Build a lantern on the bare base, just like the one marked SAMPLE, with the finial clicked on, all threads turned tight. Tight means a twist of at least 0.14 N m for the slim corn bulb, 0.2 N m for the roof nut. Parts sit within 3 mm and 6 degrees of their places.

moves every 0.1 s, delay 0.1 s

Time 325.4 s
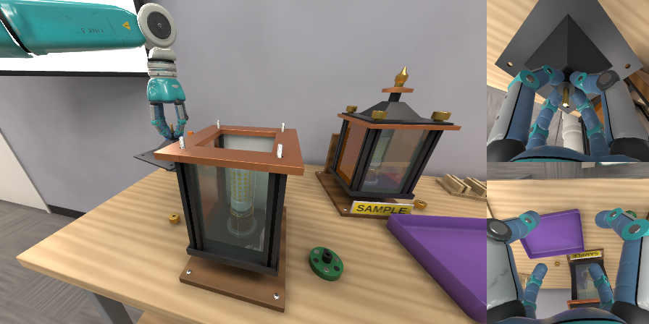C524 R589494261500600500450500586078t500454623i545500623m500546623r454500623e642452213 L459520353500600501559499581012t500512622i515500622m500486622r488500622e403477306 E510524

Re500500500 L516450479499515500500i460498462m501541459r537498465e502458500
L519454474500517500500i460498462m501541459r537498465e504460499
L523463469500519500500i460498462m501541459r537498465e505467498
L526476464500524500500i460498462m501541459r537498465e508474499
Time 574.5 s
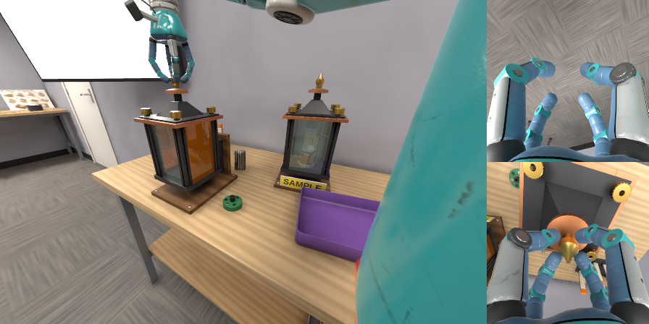C524 R457492367500600500453500588033t500477623i523500623m500523623r477500622e524456347 L409494198500600500597500474041t500527623i527500623m500473623r473500623e399451126 E450524

R519473485e522481502
R534480474t500499500e542477506
R543489469e549484507
R544495467e548492505
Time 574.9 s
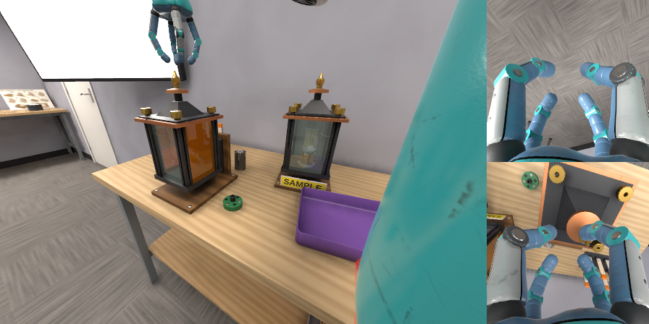C524 R469482358500600501453499588038t500475623i525500623m500525623r474500623e539448349 L409494198500600500597500474041t500527623i527500623m500473623r473500623e399451126 E450524

R543497466e545496503
R542497467e542496500
R536497473
R528497479
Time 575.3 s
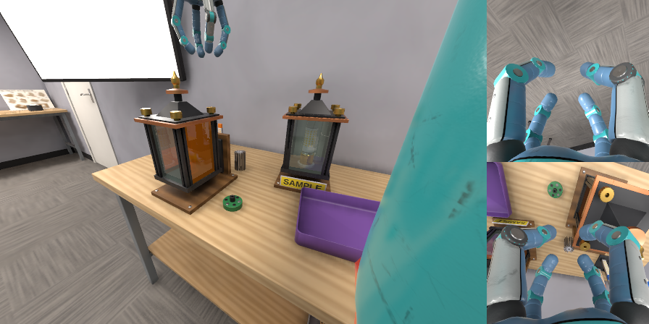C524 R487481344500600501453499588038t500474623i525500623m500526623r474500623e557446349 L409494198500600500597500474041t500527623i527500623m500473623r473500623e399451126 E450524

R514499488
R504499496
hold
hold
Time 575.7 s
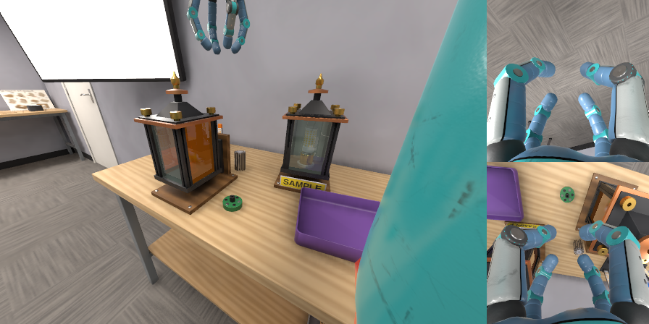C524 R490481341500600500453500588038t500474623i525500623m500526623r474500623e561445348 L409494198500600500597500474041t500527623i527500623m500473623r473500623e399451126 E450524

hold
hold
hold
hold
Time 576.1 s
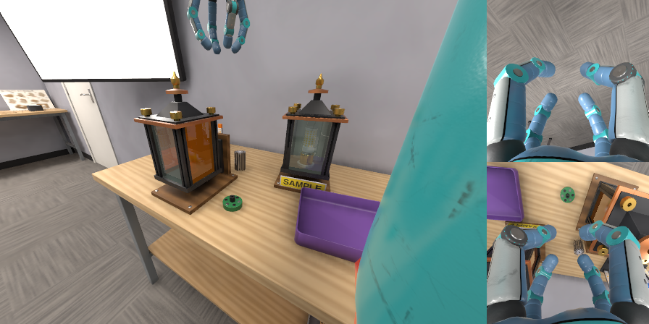C524 R490481341500600500453500588038t500474623i525500623m500526623r474500623e560445348 L409494198500600500597500474041t500527623i527500623m500473623r473500623e399451126 E450524

hold
hold
hold
hold
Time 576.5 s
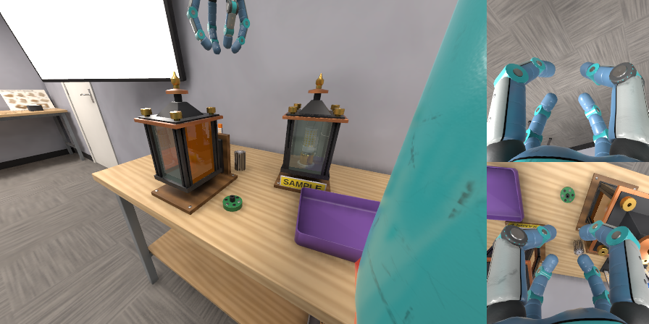C524 R490481341500600500453500588038t500474623i525500623m500526623r474500623e560445348 L409494198500600500597500474041t500527623i527500623m500473623r473500623e399451126 E450524

hold
hold
hold
hold
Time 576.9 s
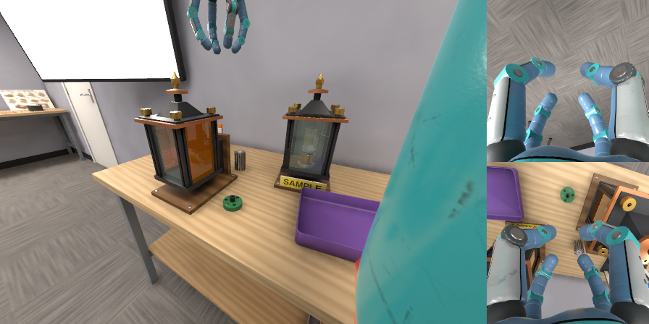C524 R490481341500600500453500588038t500474623i525500623m500526623r474500623e560445348 L409494198500600500597500474041t500527623i527500623m500473623r473500623e399451126 E450524

hold
hold
hold
hold
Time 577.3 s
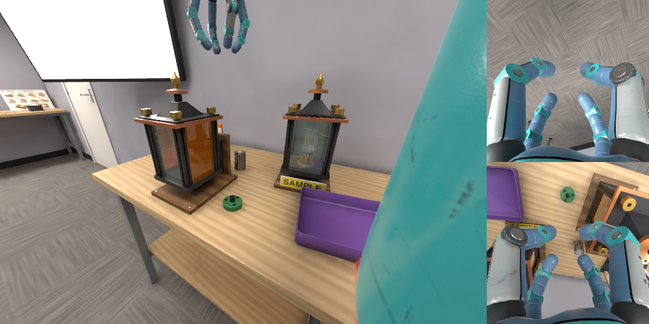C524 R490481341500600500453500588038t500474623i525500623m500526623r474500623e560445348 L409494198500600500597500474041t500527623i527500623m500473623r473500623e399451126 E450524

done
